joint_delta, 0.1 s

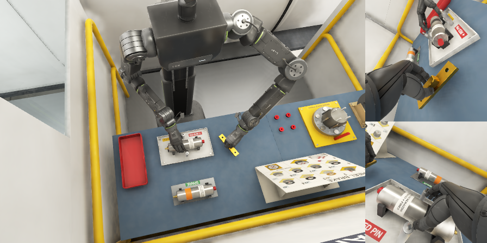R joints -24 15 -22 113 -10 -36 41, 365 -93 69, 20 31 -93, 98 -6 19, 65, tips 13 0 104, 18 78 105, 3 79 105, -10 79 102, -23 78 91. L joints 58 51 -111 97 19 -8 25, 432 156 60, 23 -1 -97, -34 93 -9, 11, tips 13 -27 104, 20 -51 105, 6 -51 105, -8 -36 46, -19 -36 42. Torso joints 929. Base. Camera 665 -182 1197, -35 10 -93, 26 97 1

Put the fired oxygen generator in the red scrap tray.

R506489502451492540503501t500500500i500500500m500500500r500500500l500501499 L500500500501500500500489t501486495i498509497m500506497r500500500l500500500 B500500500
